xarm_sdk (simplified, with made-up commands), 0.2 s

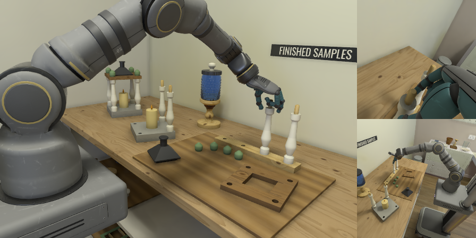R 672 -83 998, 41 7 -91, 17 -98 0, 26, tips 13 13 105, 13 66 105, 5 37 62. Base. Camera -38 -480 1199, 63 72 -30, 76 -65 2
arm.set_servo_cartesian([671.7, -83.3, 998.2, -179.8, -24.8, 9.9])
arm.set_gripper_position(272)
arm.move_thumb(12.8, 12.9, 104.6)
arm.move_index(12.9, 65.6, 105.1)
arm.move_middle(5.2, 36.9, 62.2)
base.move(0.0, 0.0, 0.0)

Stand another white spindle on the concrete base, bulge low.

arm.set_servo_cartesian([675.5, -82.5, 993.6, -179.9, -25.0, 10.0])
arm.set_gripper_position(275)
arm.move_thumb(12.6, 12.8, 104.5)
arm.move_middle(5.3, 36.9, 62.0)
base.move(0.0, 0.1, 0.0)
